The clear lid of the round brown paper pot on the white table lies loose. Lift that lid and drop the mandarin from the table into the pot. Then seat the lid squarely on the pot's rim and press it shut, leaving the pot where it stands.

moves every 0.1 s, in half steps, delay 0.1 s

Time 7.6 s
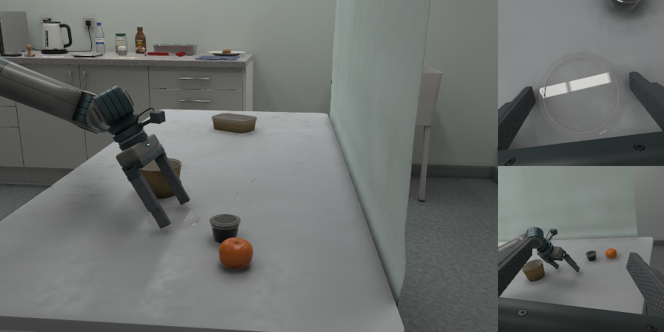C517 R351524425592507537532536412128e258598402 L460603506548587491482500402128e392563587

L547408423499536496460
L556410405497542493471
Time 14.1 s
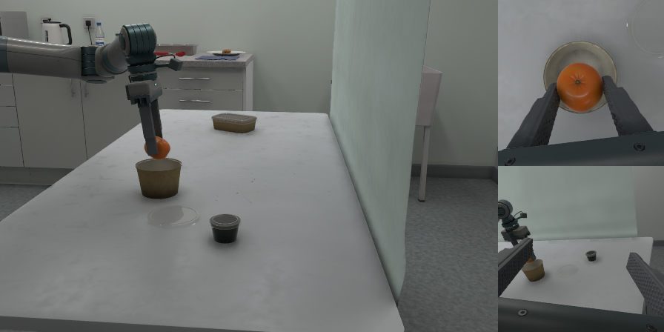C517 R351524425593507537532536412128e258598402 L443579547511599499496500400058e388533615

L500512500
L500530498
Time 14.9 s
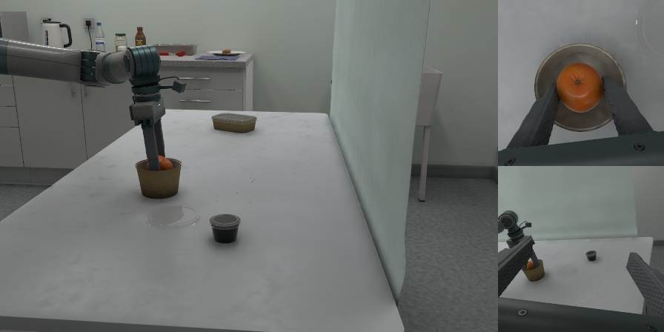C517 R351524425593507537532536412128e258598402 L444593547510599500496500400058e387536615

L498532500
L498522500500500500505
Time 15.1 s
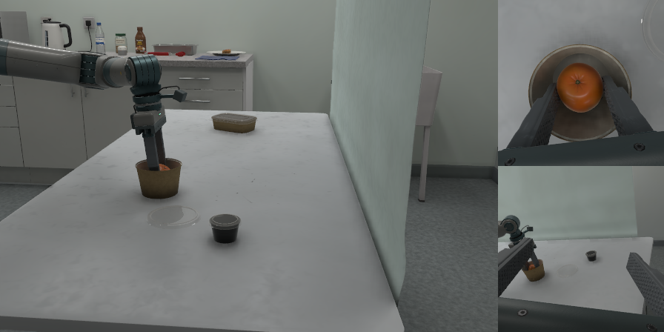C517 R351524425593507537532536412128e258598402 L444598547510599500496500400058e387538615

hold
hold
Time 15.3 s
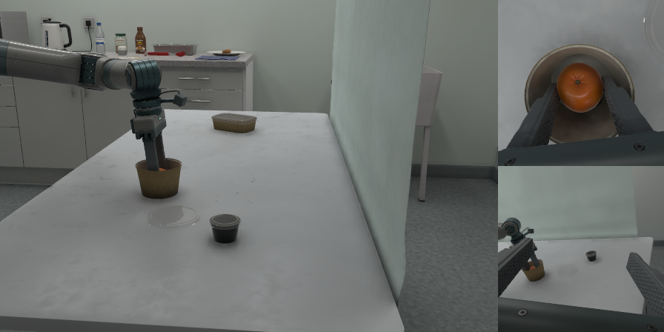C517 R351524425593507537532536412128e258598402 L444600546510599500496500400063e387538615

hold
hold
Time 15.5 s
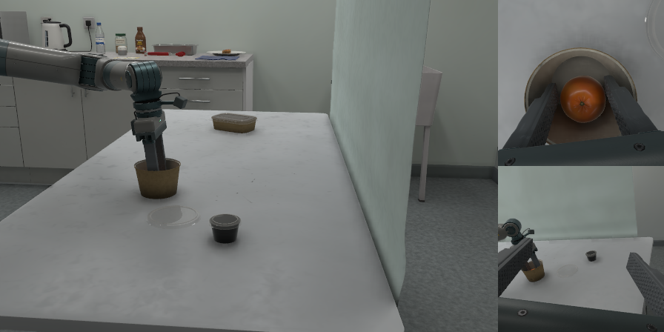C517 R351524425593507537532536412128e258598402 L444601546510600500496500400063e387539615

hold
L496476501
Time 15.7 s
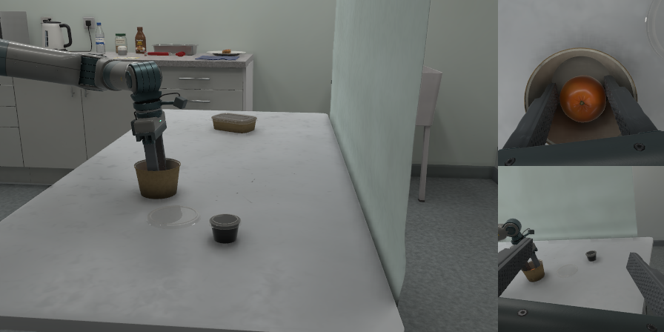C517 R351524425593507537532536412128e258598402 L444601546510600500496500400063e387539615

L496454501
L494420501
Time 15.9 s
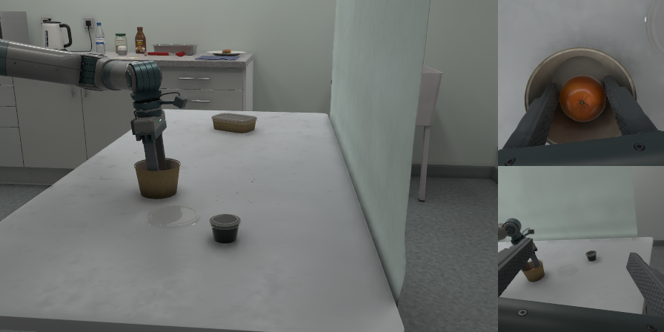C517 R351524425593507537532536412128e258598402 L444600547510600500496500400063e387539615

L495400495498500498500
L503396470500504490500
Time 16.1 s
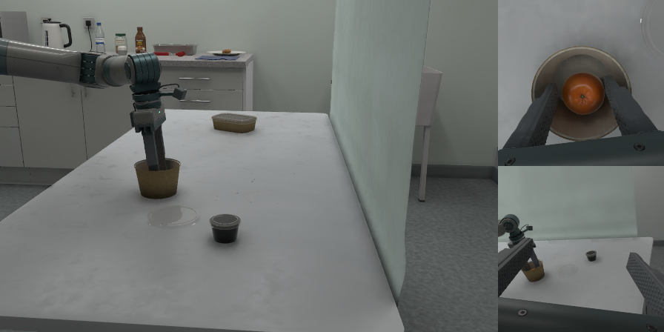C517 R351524425593507537532536412128e258598402 L444594547510599500496500400063e387537615

L515410440499506484500
L526438403498508477500
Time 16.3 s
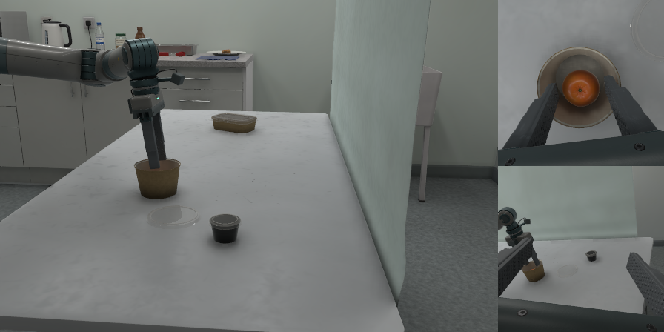C517 R351524426593507537532536412128e258598402 L444586545513599499495500400063e388535615

L534466378498508475540
L539496363497510473540
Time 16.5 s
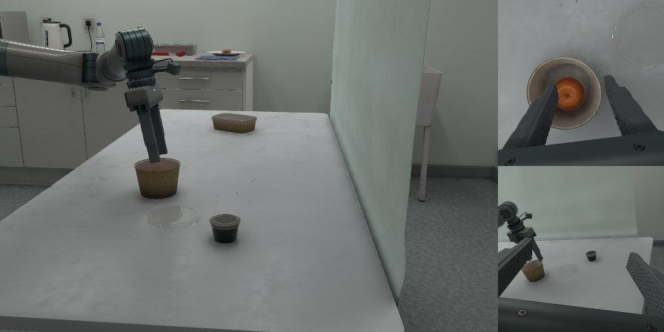C517 R351524425593507537532536412128e258598402 L446581537519598498493500400065e391537610

L540520361497510473540
L535546374497510473525
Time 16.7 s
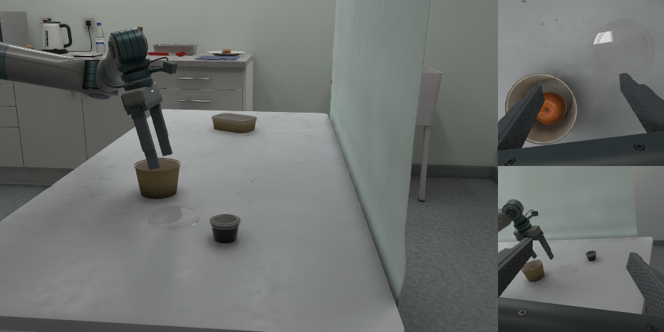C517 R351524425593507537532536412128e258598402 L450581526525597497490500401103e395542601

L530566394497510473500
L521568420496510477500
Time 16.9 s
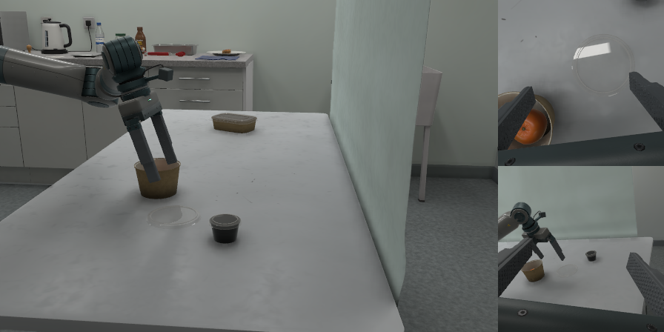C517 R351524425593507537532536412128e258598402 L453585516532595496487500401128e397546594

L514562448497508481500
L505540472
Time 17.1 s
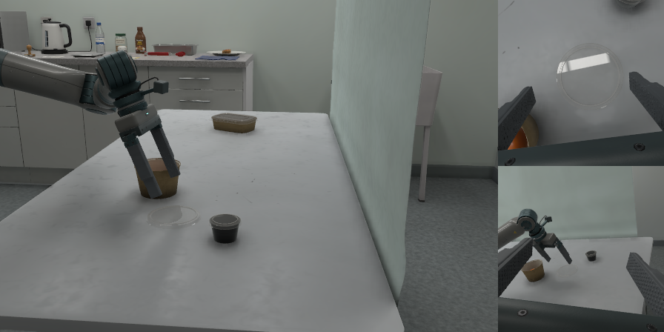C517 R351524425593507537532536412128e258598402 L455591510538593494485500401128e397550589

hold
hold
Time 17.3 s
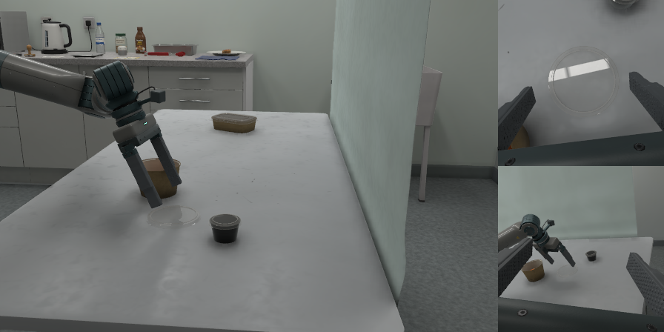C517 R351524425593507537532536412128e258598402 L455594508540591493483500401128e397553588

hold
hold
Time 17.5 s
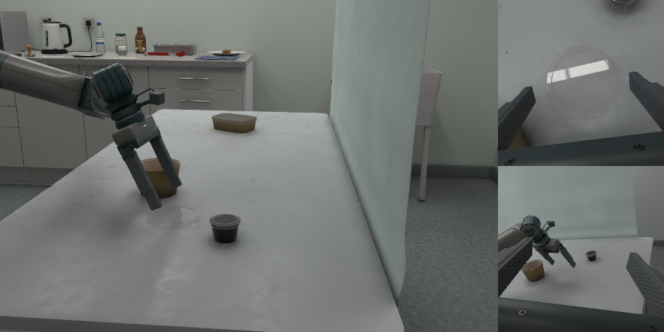C517 R351524425593507537532536412128e258598402 L455595507541591493483500401128e396553588

hold
L506512499
L513526496
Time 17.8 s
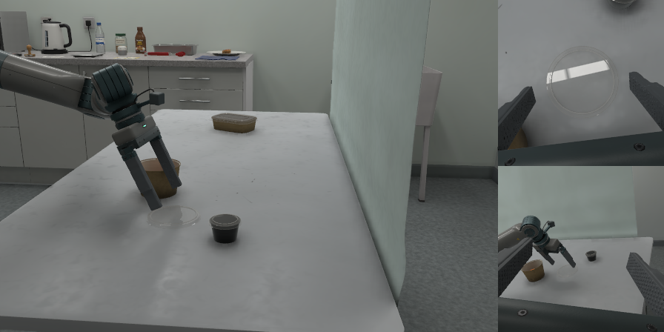C517 R351524425593507537532536412128e258598402 L456595507541591493483500401128e396553588

L519540495
L520546493
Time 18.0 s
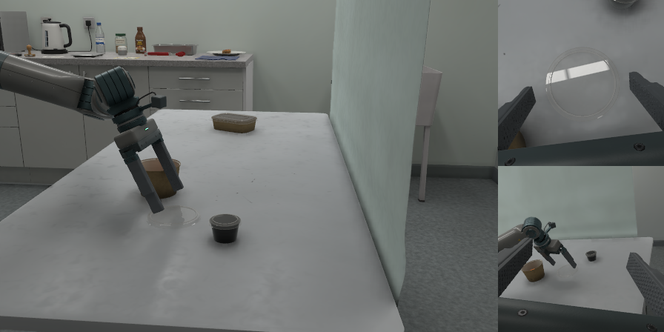C517 R351524425593507537532536412128e258598402 L457597507541591493483500401128e396554588

L517542495
L514534499
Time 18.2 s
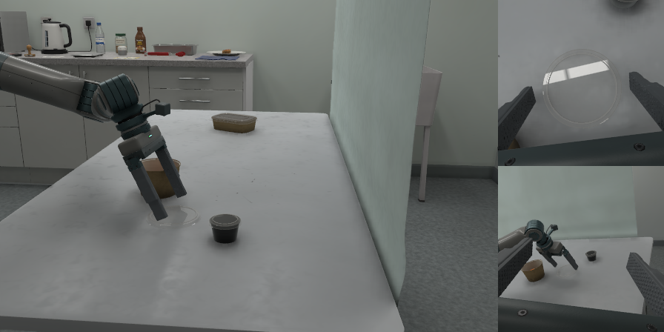C517 R351524425593507537532536412128e258598402 L459601506541591493483500401128e396555587

L508520499
hold
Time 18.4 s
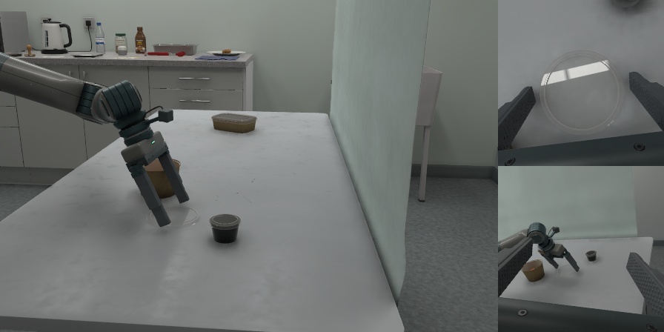C517 R351524425593507537532536412128e258598402 L460604506541591493483500401128e396557586

hold
L498498500500500500497
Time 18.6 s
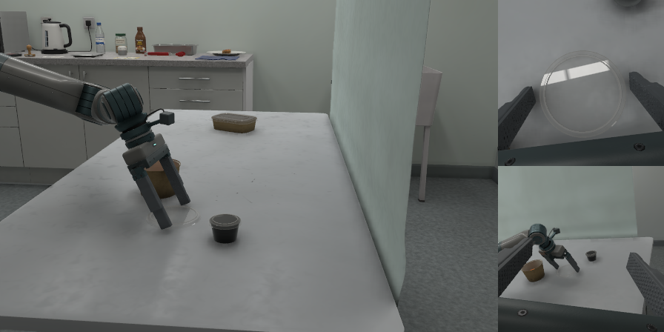C517 R351524425593507537532536412128e258598402 L460605506541591493483500401128e396557586

L498496500500500500496
L498496500500500500497
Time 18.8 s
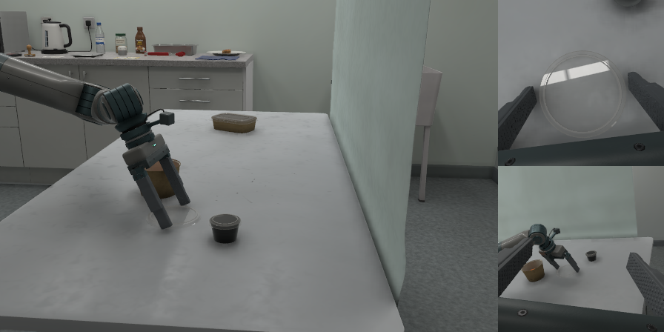C517 R351524425593507537532536412128e258598402 L460605506541591493483500401124e396557586

hold
L498496500500500500497
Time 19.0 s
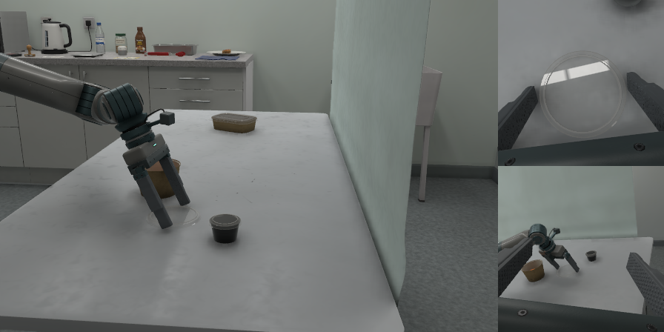C517 R351524425593507537532536412128e258598402 L460605506541591493483500401122e396557586

hold
L498498500500500500497
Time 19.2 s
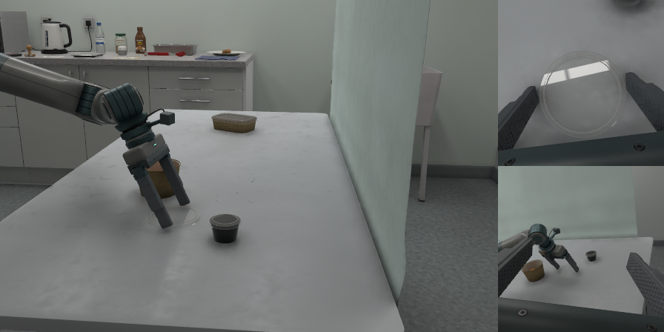C517 R351524425593507537532536412128e258598402 L460605506541591493483500401119e396557586

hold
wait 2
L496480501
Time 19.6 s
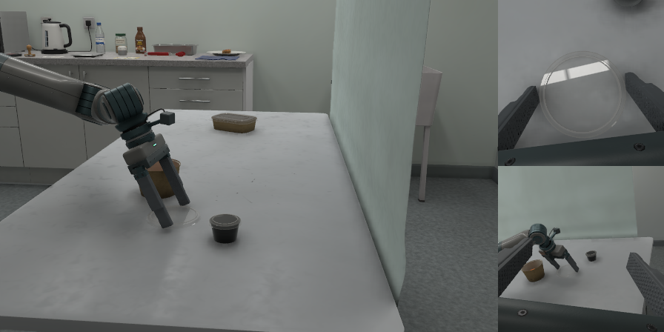C517 R351524425593507537532536412128e258598402 L460605506540591493483500401117e396557586

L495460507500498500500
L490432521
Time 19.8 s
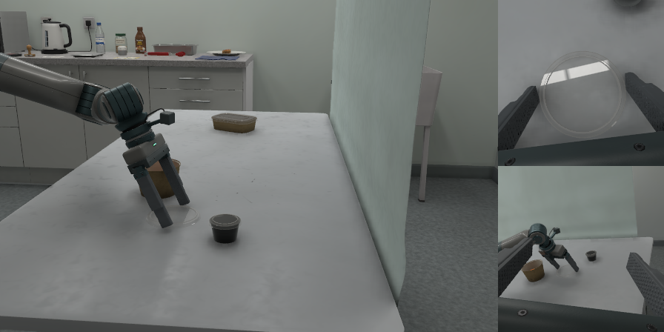C517 R351524425593507537532536412128e258598402 L460604506540591493483500401117e396557586

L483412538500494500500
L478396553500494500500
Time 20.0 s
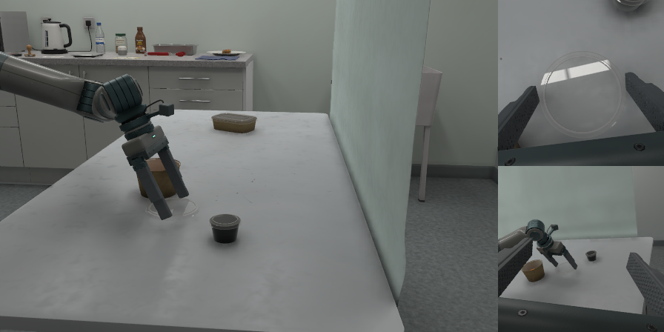C517 R351524425593507537532536412128e258598402 L460599508541591494484500401118e396555587

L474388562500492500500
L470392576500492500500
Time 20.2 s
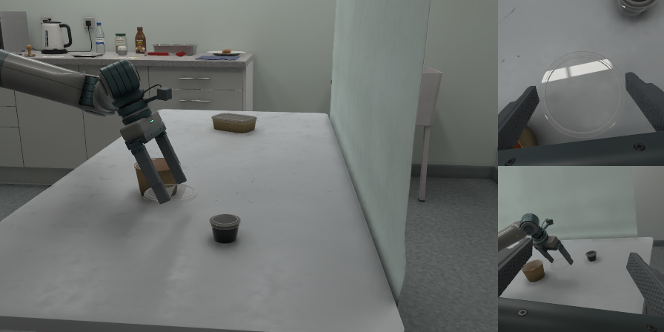C517 R351524425592507537533536412128e258598402 L458591512541591494486500401118e396552590

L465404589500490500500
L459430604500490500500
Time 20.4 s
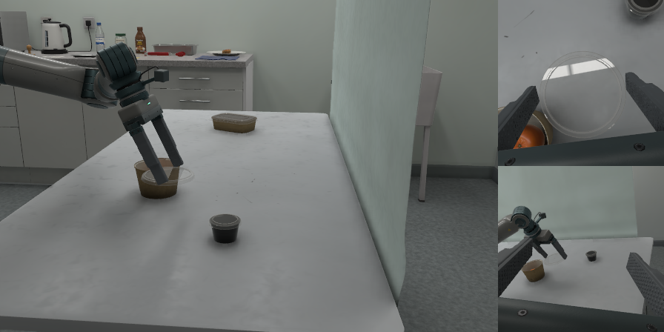C517 R351524425592507537533536413128e258598402 L456582518541591495488500401118e396547594

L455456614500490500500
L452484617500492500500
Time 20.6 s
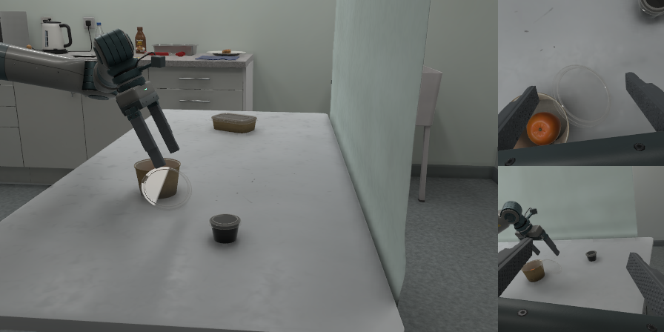C517 R351524425592507537533536413128e258598402 L453577526541591496491500400118e394542601

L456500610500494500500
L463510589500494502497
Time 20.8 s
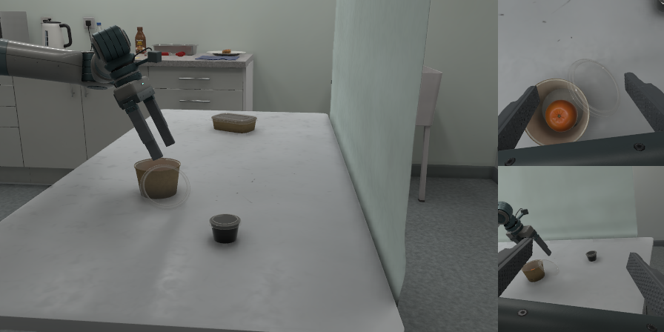C517 R351524426592507537533536413128e258598402 L450576536542591497493499400116e390537611

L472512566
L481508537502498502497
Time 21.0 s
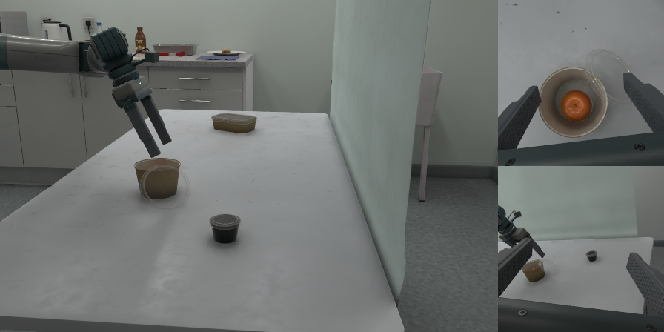C517 R351524426592507537533536412128e258598402 L447577543542591497495499400112e385529620

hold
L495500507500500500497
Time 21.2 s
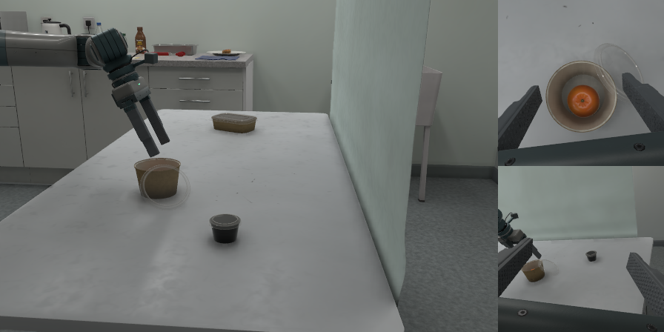C517 R351524425593507537532536412128e258598402 L446578546541591498495500400109e382525624

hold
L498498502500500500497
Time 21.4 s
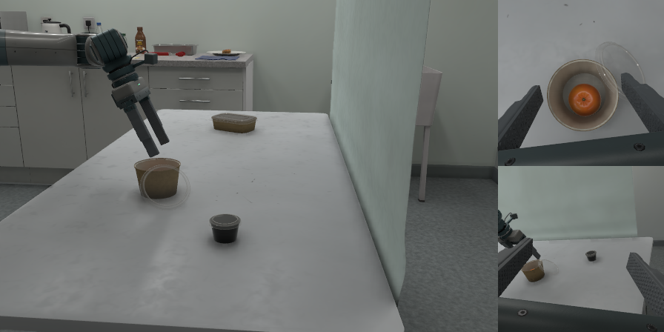C517 R351524425593507537532536412128e258598402 L445578546541591498495500400106e382524625

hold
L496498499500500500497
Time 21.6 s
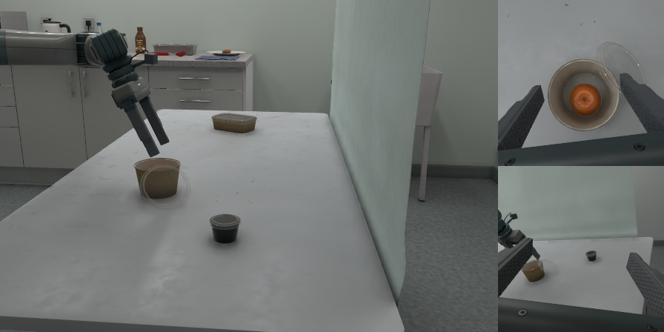C517 R351524425593507537532536412128e258598402 L445578547541591498495500400103e382523625

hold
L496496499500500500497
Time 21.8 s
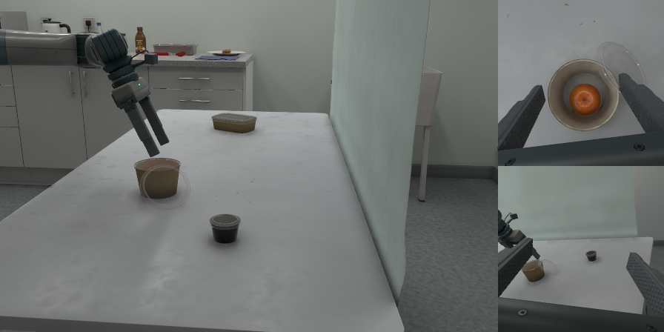C517 R351524425592507537532536412128e258598402 L445578547541591498495500400100e382524625

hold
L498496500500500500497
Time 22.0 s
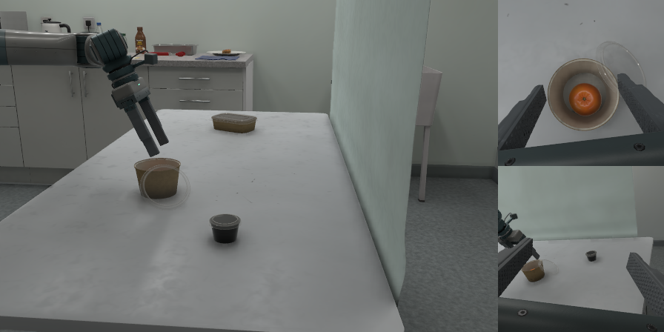C517 R351524425593507537532536412128e258598402 L445578547541591498495500400097e382524625

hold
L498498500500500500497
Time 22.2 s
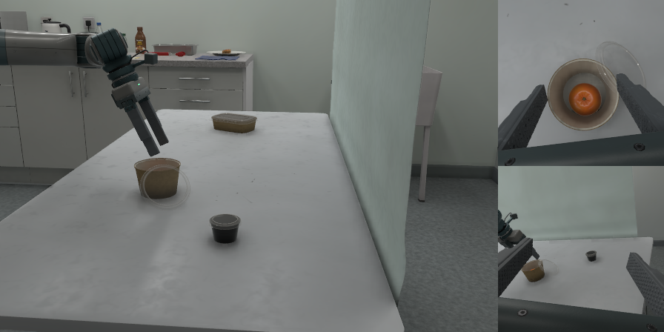C517 R351524425593507537532536412128e258598402 L445578546541591498495500400094e382524625

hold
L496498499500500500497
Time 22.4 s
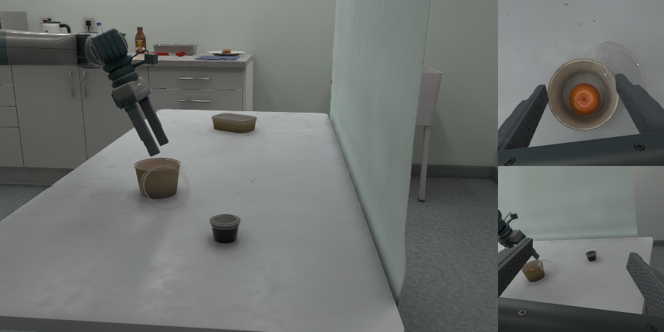C517 R351524425593507537532536412128e258598402 L445578546541591498495500400091e382524625

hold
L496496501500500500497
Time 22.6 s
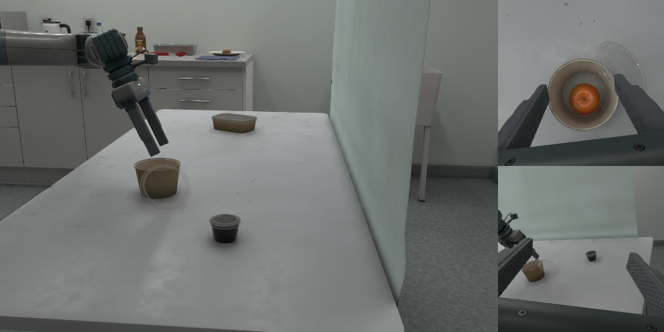C517 R351524425593507537532536412128e258598402 L445578546541591498495500400088e382524625

L498496502500500500539
hold
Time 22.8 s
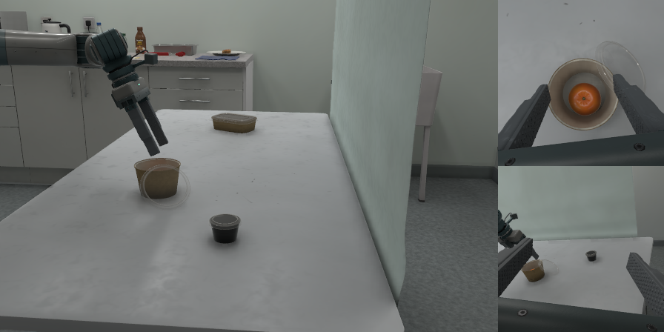C517 R351524425593507537532536412128e258598402 L445578546541591498495500400085e382524625

L498498500
hold
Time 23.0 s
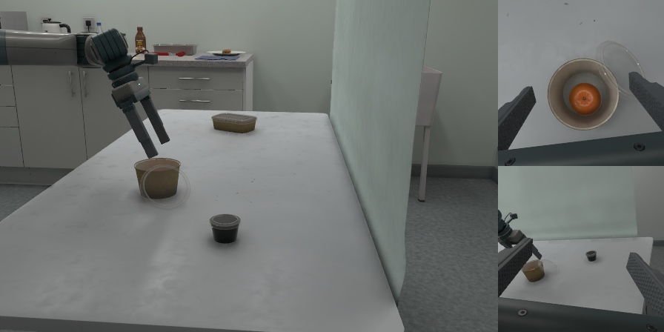C517 R351524425593507537532536412128e258598402 L445578547541591498495500400127e382524625

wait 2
L499498494504508503500
L501498486506516509500
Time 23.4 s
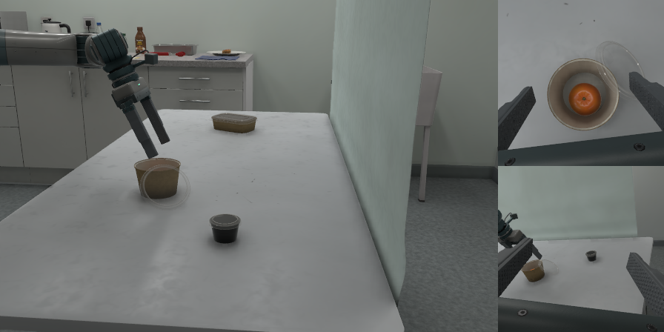C517 R351524425593507537532536412128e258598402 L445578546541591498495500400127e382524625

L504500476512524514500
L507500471515530519500
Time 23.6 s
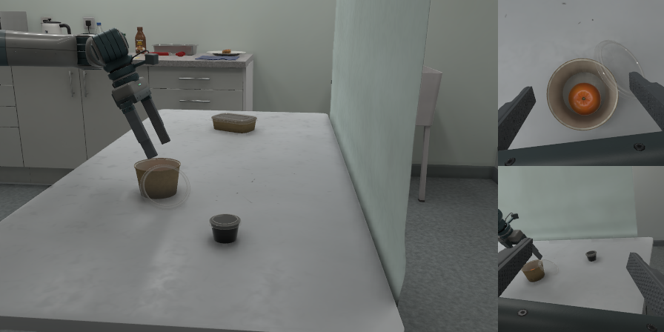C517 R351524426593507537532536412128e258598402 L445578546539592498492501400127e383525624

L506502467516536521500
L506502467516538523500
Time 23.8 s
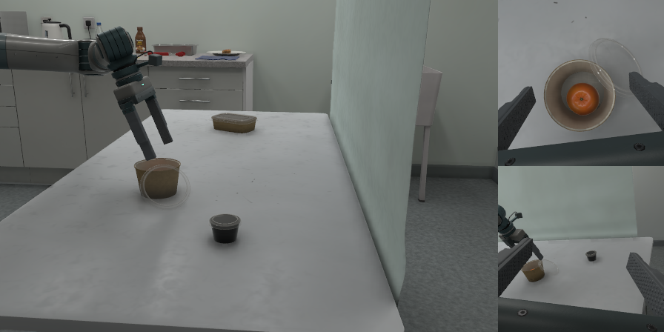C517 R351524425593507537532536412128e258598402 L446578544536593498487503401127e385530620

L504502466516538523500
L504502466518538524500
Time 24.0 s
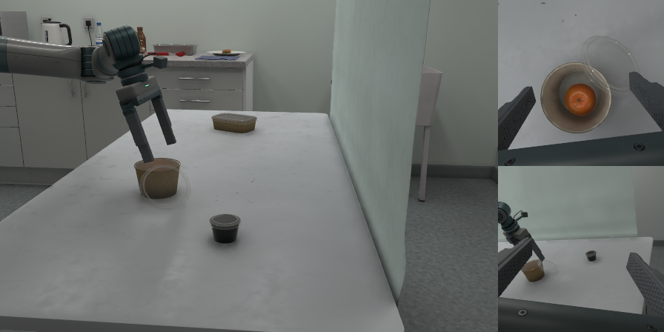C517 R351524425593507537532536412128e258598402 L447579541528596499474507404127e389534614

L506502467518538524500e544522416
L506502467518538524500e541506422
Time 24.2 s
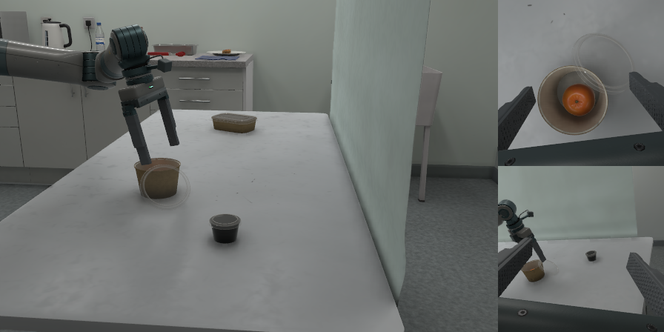C517 R351524425593507537532536412128e258598402 L447579538522598501464509407127e392537608

L506502469516538523500e537492430
L506504469516536523500e538484428
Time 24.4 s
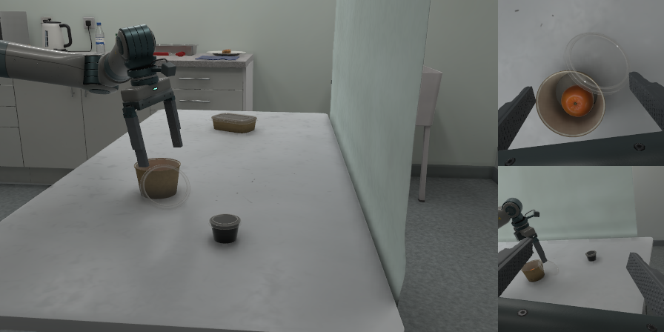C517 R351524425593507537532536412128e258598402 L448580536515599504453511412127e395538602

L505504470516536523500e536482427
L507504471516538523500e534478427
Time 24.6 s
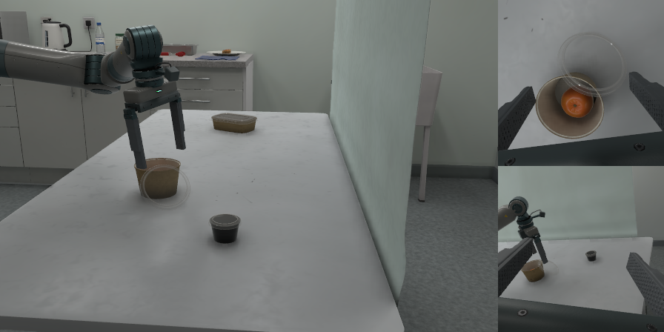C517 R351524425593507537532536412128e258598402 L449580533509599507444511418127e398537597

L507504471516538523500e532476427
L507506473518538522500e530474424
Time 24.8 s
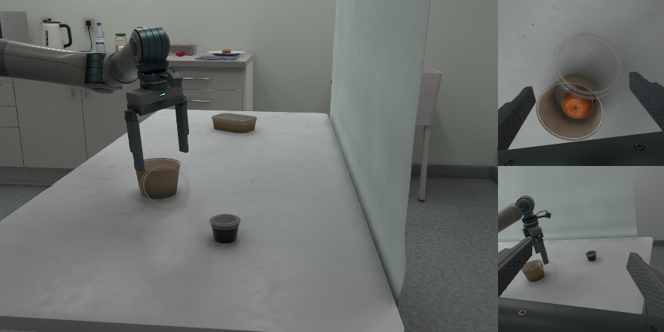C517 R351524425593507537532536412128e258598402 L449581531503599511435510425127e401536591

L507508473518538522500e529472422
L507508473516538521500e527472421
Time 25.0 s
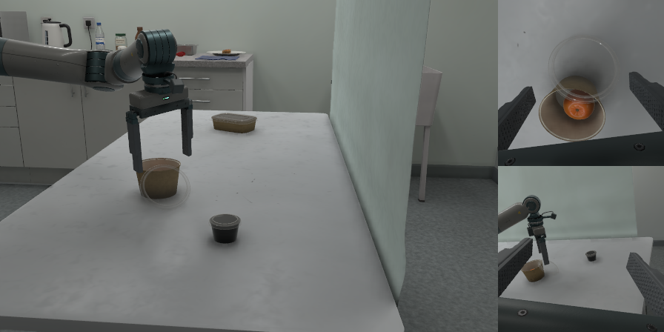C517 R351524425593507537532536412128e258598402 L450582529498599516427509433127e403534586

L507508475516536523500e523472421
L507510475516536521500e521474418
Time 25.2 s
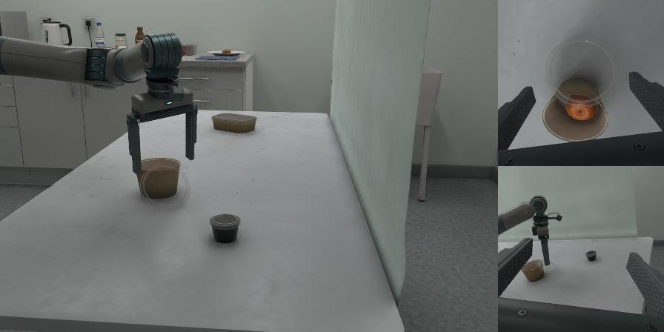C517 R351524425593507537532536412128e258598402 L451583526494598521419507441127e405531580

L506510479515532519500e518470426
L505508483512526514500e513474439
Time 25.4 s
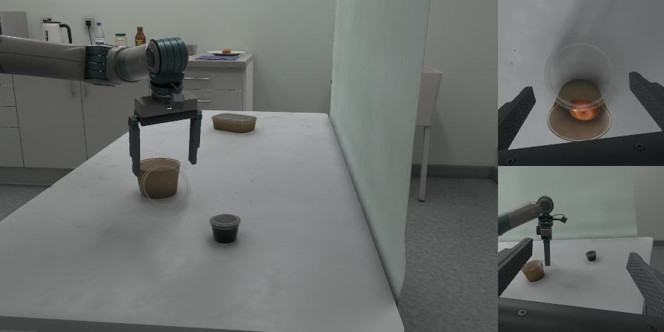C517 R351524425593507537532536412128e258598402 L452584525490596526414504450127e407529574

L504502491506516509500
L501500496503508505500
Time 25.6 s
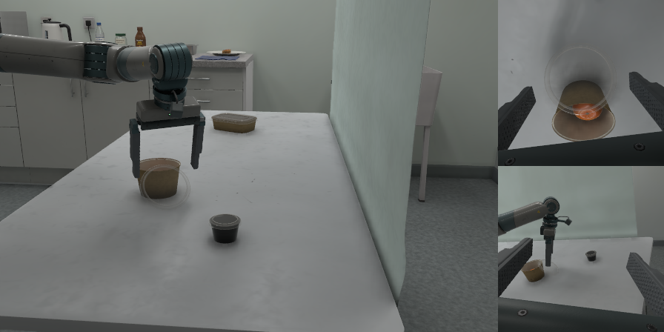C517 R351524425593507537532536412128e258598402 L452585523487594531410502457127e408527569

L498498498
hold
